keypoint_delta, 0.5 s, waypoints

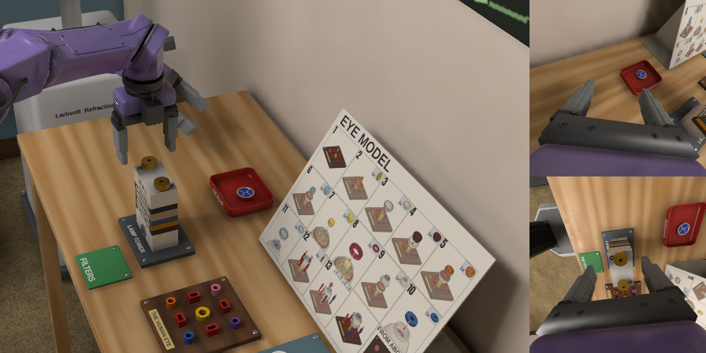R -159 809 1132, 0 100 0, 87 0 49, 79. L -90 878 1353, 80 58 -18, -22 -1 -98, 80. Camera 998, 4 60 80, 100 -6 0

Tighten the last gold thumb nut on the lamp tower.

R460444427499500500499500501 L500500500499499500499499500
